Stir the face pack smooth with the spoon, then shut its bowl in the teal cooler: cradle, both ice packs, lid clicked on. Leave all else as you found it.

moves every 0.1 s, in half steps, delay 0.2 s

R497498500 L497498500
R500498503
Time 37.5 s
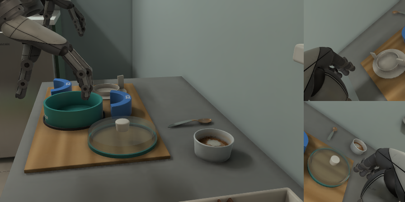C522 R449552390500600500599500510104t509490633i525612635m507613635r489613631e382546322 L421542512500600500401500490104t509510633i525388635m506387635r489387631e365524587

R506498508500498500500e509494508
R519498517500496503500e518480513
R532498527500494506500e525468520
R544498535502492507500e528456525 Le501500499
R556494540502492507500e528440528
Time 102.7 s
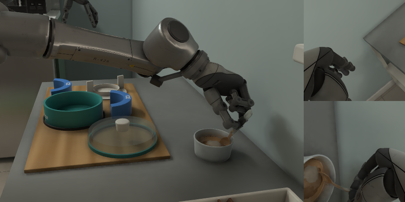C522 R543571393538574445578506562000t519545622i520558622m507548568r489546560e421522379 L424542563500600500401500490104t509510633i525388635m506387635r489387631e325518606

Rt503520489
Rt503520489
Rt503520489
Rt503520489
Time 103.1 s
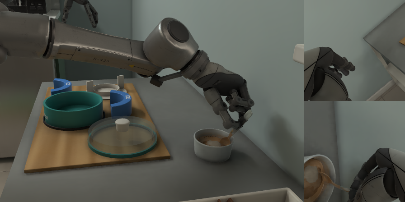C522 R543571393538574445578506562000t519545621i520558622m507548568r489546560e421522379 L424542563500600500401500490104t509510633i525388635m506387635r489387631e325518606

Rt503520490
Rt503520490
Rt503520489
Rt503520489
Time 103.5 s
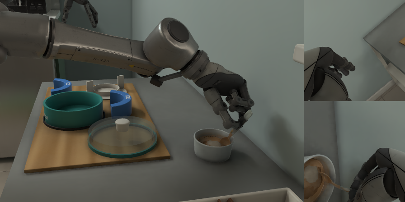C522 R543571393538574445578506562000t519545622i520558622m507548568r489546560e421522379 L424542563500600500401500490104t509510633i525388635m506387635r489387631e325518606

Rt503520489
Rt503520489
Rt503520489
Rt503520489
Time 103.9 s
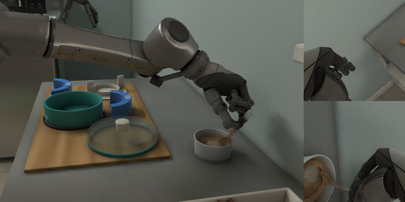C522 R543571393538574445578506562000t519545621i520558622m507548568r489546560e421522379 L424542563500600500401500490104t509510633i525388635m506387635r489387631e325518606

Rt503520490
Rt503520490
Rt503520489
Rt503520489
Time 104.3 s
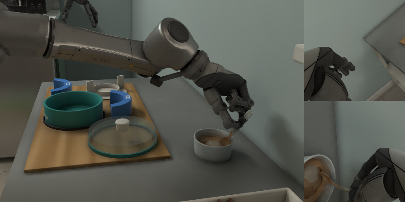C522 R543571393538574445578506562000t519545622i520558622m507548568r489546560e421522379 L424542563500600500401500490104t509510633i525388635m506387635r489387631e325518606

Rt503520489
Rt503520489
Rt503520489
Rt503520489
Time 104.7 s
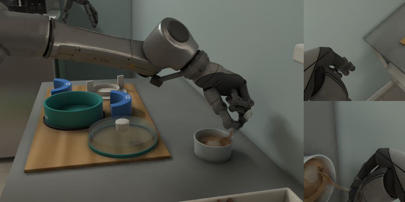C522 R543571393538574445578506562000t519545621i520558622m507548568r489546560e421522379 L424542563500600500401500490104t509510633i525388635m506387635r489387631e325518606

Rt503520490
Rt503520490
Rt503520489
Rt503520489
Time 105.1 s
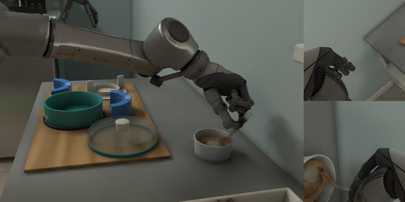C522 R543571393538574445578506562000t519545622i520558622m507548568r489546560e421522379 L424542563500600500401500490104t509510633i525388635m506387635r489387631e325518606

Rt503520489
Rt503520489
Rt503520489
Rt503520489
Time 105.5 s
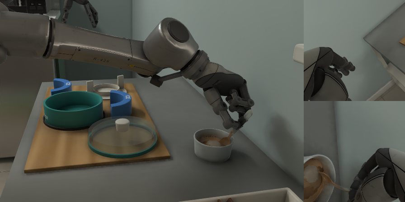C522 R543571393538574445578506562000t519545621i520558622m507548568r489546560e421522379 L424542563500600500401500490104t509510633i525388635m506387635r489387631e325518606

Rt503520490
Rt503520490
Rt503520489
Rt503520489
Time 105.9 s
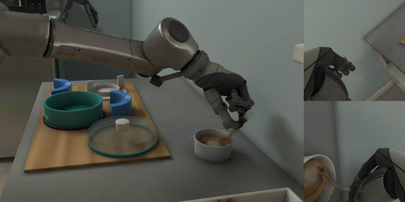C522 R543571393538574445578506562000t519545622i520558622m507548568r489546560e421522379 L424542563500600500401500490104t509510633i525388635m506387635r489387631e325518606

hold
hold
hold
hold
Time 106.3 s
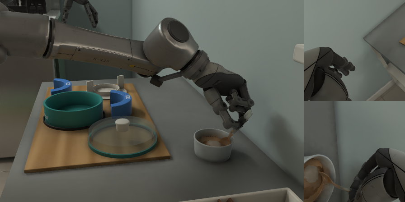C522 R543571393538574445578506562000t519545621i520558622m507548568r489546560e421522379 L424542563500600500401500490104t509510633i525388635m506387635r489387631e325518606

hold
hold
hold
hold
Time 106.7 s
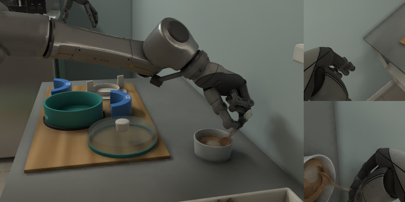C522 R543571393538574445578506562000t519545621i520558622m507548568r489546560e421522379 L424542563500600500401500490104t509510633i525388635m506387635r489387631e325518606

hold
hold
hold
hold
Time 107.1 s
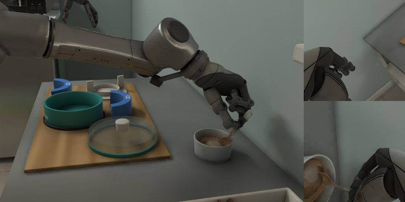C522 R543571393538574445578506562000t519545621i520558622m507548568r489546560e421522379 L424542563500600500401500490104t509510633i525388635m506387635r489387631e325518606

hold
hold
hold
hold
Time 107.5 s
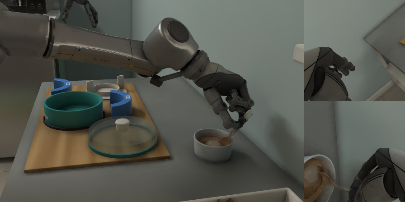C522 R543571393538574445578506562000t519545621i520558622m507548568r489546560e421522379 L424542563500600500401500490104t509510633i525388635m506387635r489387631e325518606

hold
hold
hold
hold
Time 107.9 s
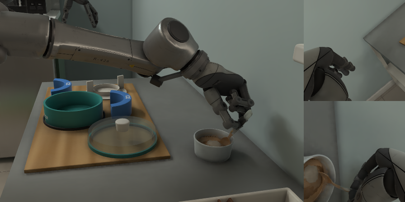C522 R543571393538574445578506562000t519545621i520558622m507548568r489546560e421522379 L424542563500600500401500490104t509510633i525388635m506387635r489387631e325518606

hold
hold
hold
hold
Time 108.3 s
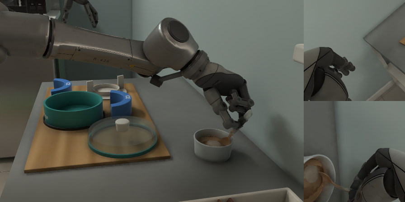C522 R543571393538574445578506562000t519545621i520558622m507548568r489546560e421522379 L424542563500600500401500490104t509510633i525388635m506387635r489387631e325518606

hold
hold
hold
hold
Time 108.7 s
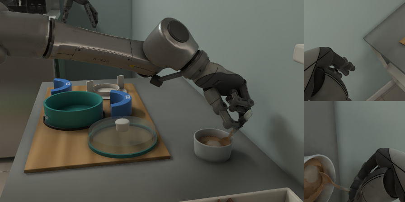C522 R543571393538574445578506562000t519545621i520558622m507548568r489546560e421522379 L424542563500600500401500490104t509510633i525388635m506387635r489387631e325518606

hold
hold
hold
hold
